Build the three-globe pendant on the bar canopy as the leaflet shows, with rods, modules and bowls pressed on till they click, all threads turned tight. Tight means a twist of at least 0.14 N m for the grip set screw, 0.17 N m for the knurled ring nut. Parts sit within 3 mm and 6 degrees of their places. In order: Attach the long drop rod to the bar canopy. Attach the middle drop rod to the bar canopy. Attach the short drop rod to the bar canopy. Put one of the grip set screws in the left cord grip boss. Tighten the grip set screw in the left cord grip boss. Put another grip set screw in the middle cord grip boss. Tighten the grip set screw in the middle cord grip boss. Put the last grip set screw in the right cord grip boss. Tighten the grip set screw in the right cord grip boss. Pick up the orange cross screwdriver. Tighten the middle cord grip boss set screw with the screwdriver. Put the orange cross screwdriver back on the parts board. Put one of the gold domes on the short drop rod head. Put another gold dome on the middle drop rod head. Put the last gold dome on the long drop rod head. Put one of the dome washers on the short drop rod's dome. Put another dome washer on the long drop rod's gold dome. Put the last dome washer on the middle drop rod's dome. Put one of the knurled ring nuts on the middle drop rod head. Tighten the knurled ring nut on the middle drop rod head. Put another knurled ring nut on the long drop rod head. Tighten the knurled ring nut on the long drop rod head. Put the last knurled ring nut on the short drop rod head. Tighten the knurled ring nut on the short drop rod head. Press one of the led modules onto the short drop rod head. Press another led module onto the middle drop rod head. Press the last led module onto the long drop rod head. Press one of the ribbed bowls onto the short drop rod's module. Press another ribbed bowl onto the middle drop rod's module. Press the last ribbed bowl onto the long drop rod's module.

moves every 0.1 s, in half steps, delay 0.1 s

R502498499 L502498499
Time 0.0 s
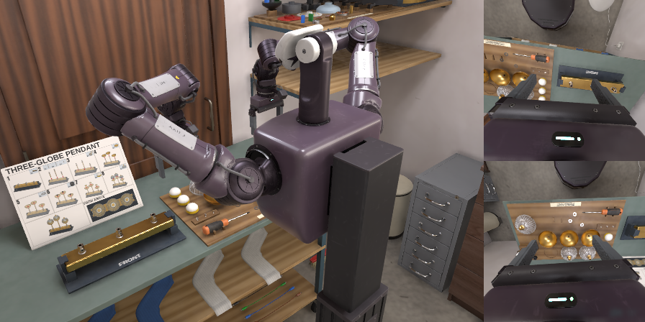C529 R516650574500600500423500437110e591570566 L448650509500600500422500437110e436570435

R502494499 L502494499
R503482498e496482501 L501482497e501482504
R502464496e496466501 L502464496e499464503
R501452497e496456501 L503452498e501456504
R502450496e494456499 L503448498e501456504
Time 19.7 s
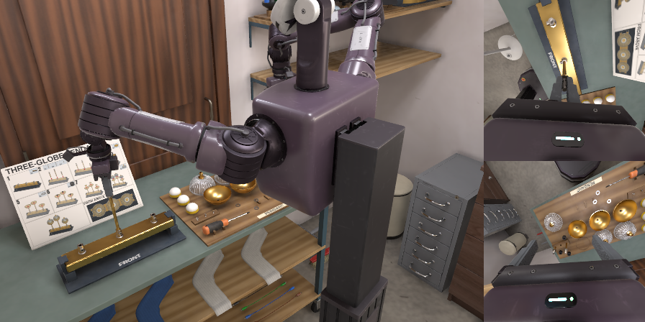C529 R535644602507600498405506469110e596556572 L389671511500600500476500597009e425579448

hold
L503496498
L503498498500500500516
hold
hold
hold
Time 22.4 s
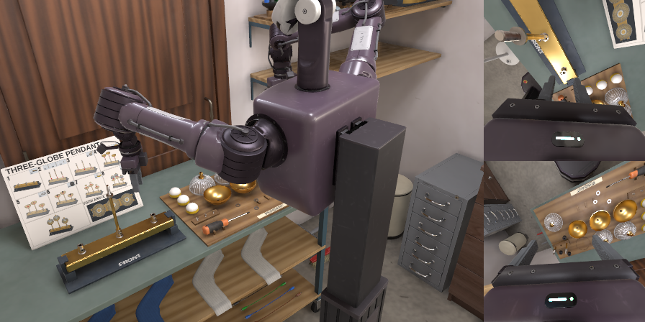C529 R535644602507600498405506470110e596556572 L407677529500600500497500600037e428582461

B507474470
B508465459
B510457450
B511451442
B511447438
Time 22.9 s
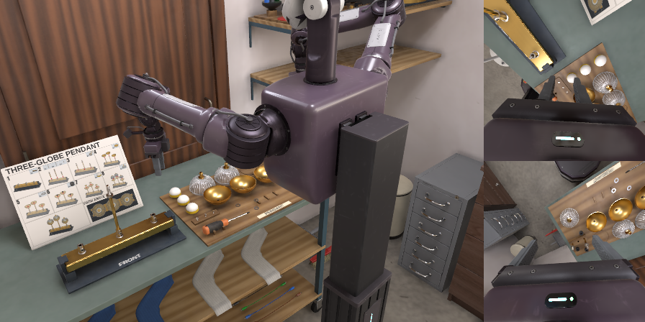C529 R561644616507600497402506482110e619556579 L424678559501600500510500600037e437582490

B511445435
B512445435
B511447437
B510451442
B509456449
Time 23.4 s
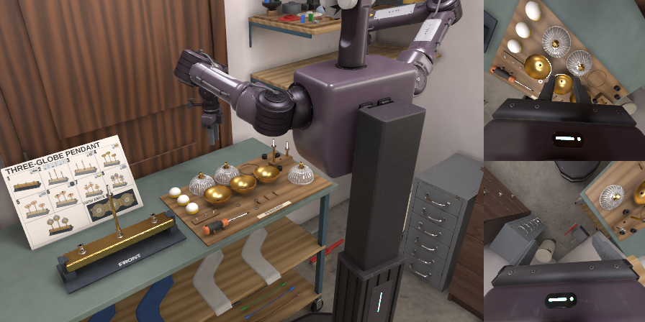C529 R617644633506600495400506506110e663556583 L470677612500600500534500594037e465581541

B508464458
B507474468
B505484480
B502494492
hold
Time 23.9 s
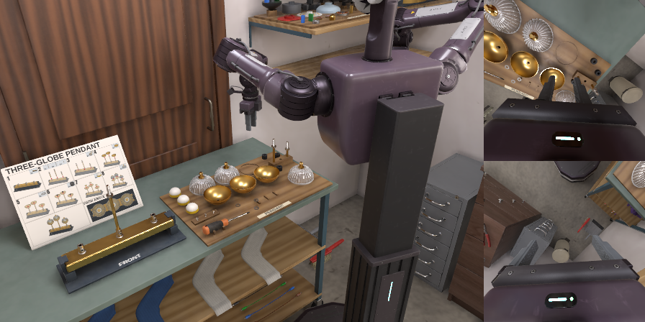C529 R652644637504600495402505521110e689556580 L504677637500600500547500588037e487582567

hold
hold
hold
hold
hold
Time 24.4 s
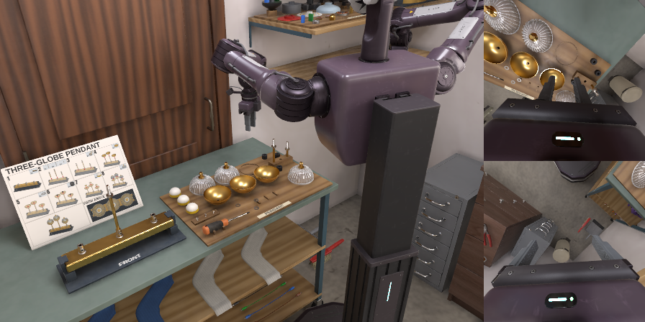C529 R650644636505600495402506521110e689556580 L503677637500600500547500588037e487582568

hold
hold
hold
L520508501500506500500
L545518511500512500500
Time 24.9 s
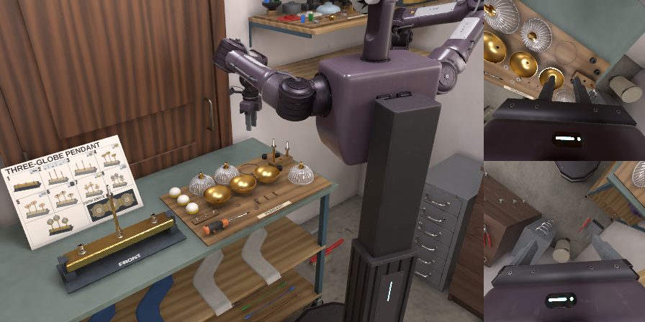C529 R651644636505600495402506521110e689556580 L503677637500600500548500588037e489582569

L569528517500518500500
L581534521500520500500
L578534521500520500500
L565528515502518499500
L544520509503512501500
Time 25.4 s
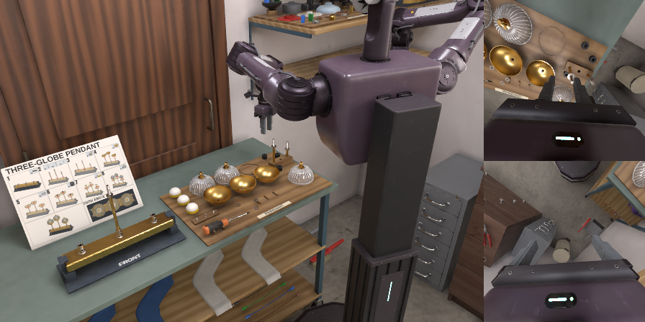C529 R651644637505600494402506521110e689556580 L521685643500600499561500579037e499587576

L527512504503508501500
L512504500
hold
hold
hold
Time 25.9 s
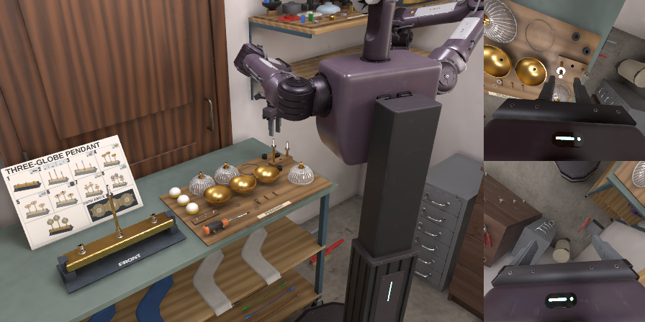C529 R651644637505600495402506521110e689556580 L528689645500600501566500575037e504589579

hold
L496518491499500498482
L493538486
L492546488498500501500
L495546492
L497538495
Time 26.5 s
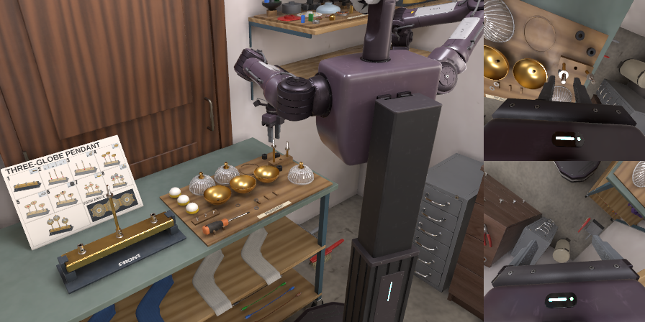C529 R651644637505600495402506521110e689556580 L527698643500600499566501575024e504595580

L499526496
L499512496
hold
hold
L499498498502500499482
